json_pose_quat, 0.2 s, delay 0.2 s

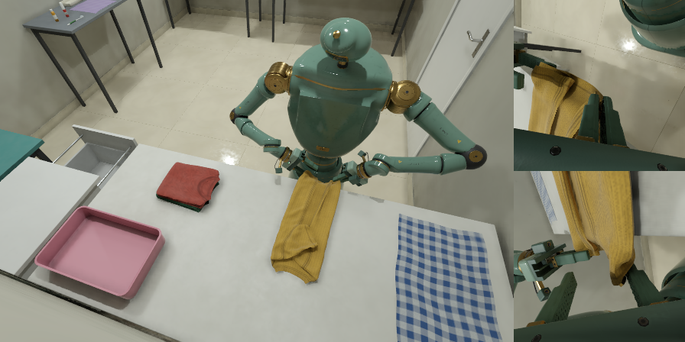R 284 -27 30, 4 89 -45, -2 -45 -89, 62. L 283 92 6, 0 -67 -75, -1 75 -67, 4. Base. Camera 1056 13 964, -58 -23 -78, -32 95 -3
{"right": {"position": [0.284, -0.027, 0.030], "rotation": [0.523, -0.852, 0.020, -0.012], "gripper": 0.062}, "left": {"position": [0.283, 0.092, 0.006], "rotation": [0.001, 0.005, -0.934, 0.356], "gripper": 0.004}, "base": [0.000, 0.000, 0.000]}

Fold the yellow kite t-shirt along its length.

{"right": {"position": [0.284, -0.029, 0.027], "rotation": [0.523, -0.852, 0.016, -0.009], "gripper": 0.050}, "left": {"rotation": [0.001, 0.005, -0.935, 0.356], "gripper": 0.000}}
